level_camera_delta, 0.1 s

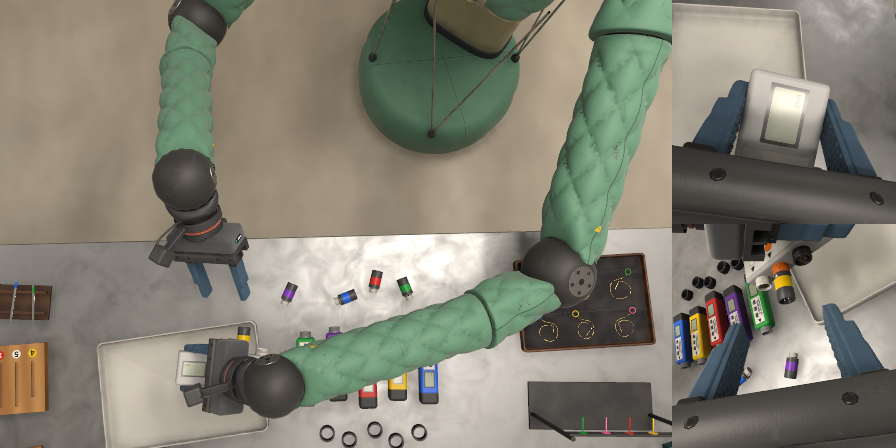R -179 912 6, 16 65 -75, -95 32 7, 60. L -242 959 -124, -74 67 3, 7 3 100, 55. Camera 1918, 0 99 12, 100 0 0

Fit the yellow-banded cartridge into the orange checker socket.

R499497503500500500500 L500500500500500500481
